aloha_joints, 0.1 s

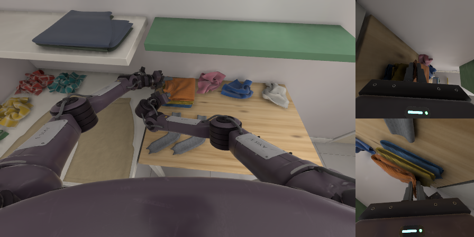R joints 53 -11 -97 52 48 -87 24, 621 57 66, 78 -42 -46, 9 81 -58, 8. L joints 64 18 -84 36 -15 33 -49, 751 48 65, 49 -78 -37, -5 -46 89, 8. Torso joints 726. Base. Head 0 58. Camera 126 2 622, 53 0 -85, 0 -100 0
[1.112, 0.321, -1.462, 0.629, -0.261, 0.580, -0.863, 0.07, 0.921, -0.186, -1.685, 0.905, 0.835, -1.512, 0.414, 0.07, 0.726, 0.000, 0.000, 0.000, -0.001, 1.013]

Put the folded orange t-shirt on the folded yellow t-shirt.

[1.115, 0.315, -1.471, 0.614, -0.265, 0.584, -0.866, 0.04, 0.911, -0.199, -1.678, 0.886, 0.827, -1.499, 0.422, 0.04, 0.725, 0.000, 0.000, 0.001, -0.002, 1.013]
